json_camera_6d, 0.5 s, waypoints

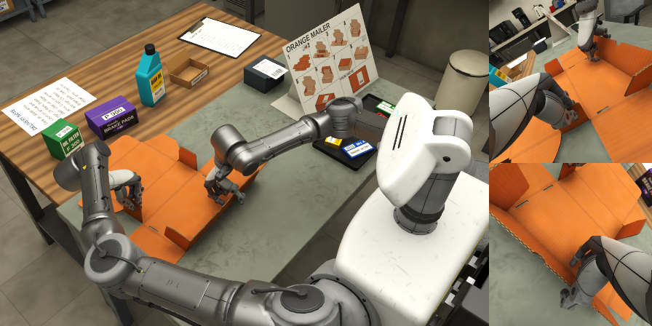R -43 117 1345, 44 75 48, -78 6 63, 35, tips 13 13 129, 17 81 130, 7 47 80, -11 43 71. L -310 119 1297, 14 75 65, -61 58 -54, 0, tips 17 -42 134, 24 -54 136, 7 -54 134, -12 -53 132. Base. Camera 1087, -1 -69 -73
{"right": {"position": [-0.043, 0.117, 1.345], "rotation": [-0.446, 0.654, -0.611, -0.777, 0.055, 0.627], "gripper": 0.035, "thumb": [0.013, 0.013, 0.129], "index": [0.017, 0.081, 0.130], "middle": [0.007, 0.047, 0.080], "ring": [-0.011, 0.043, 0.071]}, "left": {"position": [-0.310, 0.119, 1.297], "rotation": [0.782, 0.319, -0.536, -0.609, 0.579, -0.543], "gripper": 0.000, "thumb": [0.017, -0.042, 0.134], "index": [0.024, -0.054, 0.136], "middle": [0.007, -0.054, 0.134], "ring": [-0.012, -0.053, 0.132]}, "base": [0.000, 0.000, 0.000]}

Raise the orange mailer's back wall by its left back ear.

{"right": {"position": [-0.043, 0.117, 1.346], "rotation": [-0.445, 0.654, -0.612, -0.777, 0.058, 0.627], "gripper": 0.054, "thumb": [0.013, 0.013, 0.129], "index": [0.015, 0.117, 0.127], "middle": [0.007, 0.046, 0.080], "ring": [-0.011, 0.043, 0.071]}, "left": {"position": [-0.310, 0.119, 1.297], "rotation": [0.782, 0.315, -0.538, -0.607, 0.580, -0.543], "gripper": 0.000, "thumb": [0.022, -0.084, 0.110], "index": [0.018, -0.027, 0.122], "middle": [0.006, -0.046, 0.129], "ring": [-0.011, -0.045, 0.127]}, "base": [0.000, 0.000, 0.000]}
